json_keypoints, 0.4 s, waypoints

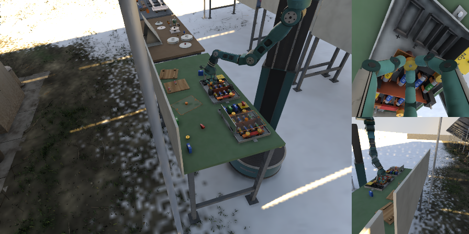R 68 -460 903, -8 9 -99, -72 68 12, 20, tips 0 -18 152, 16 9 151, -16 9 152. Base. Camera 1405 71 1890, -60 -41 -69, -50 86 -9
{"arm": {"points": [78.1, -470.4, 1022.0, 82.3, -473.3, 900.5, 53.8, -446.2, 905.3], "thumb": [0.0, -18.0, 151.9], "index": [15.7, 9.1, 151.4], "middle": [-15.7, 9.0, 152.0]}, "base": [0.0, 0.0, 0.000]}

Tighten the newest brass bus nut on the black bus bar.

{"arm": {"points": [70.4, -474.4, 1022.9, 70.1, -472.0, 902.2, 66.8, -447.6, 905.3], "thumb": [0.0, -6.3, 146.7], "index": [2.0, 1.2, 143.7], "middle": [0.4, 0.0, 142.9]}, "base": [-0.1, 0.0, -0.001]}
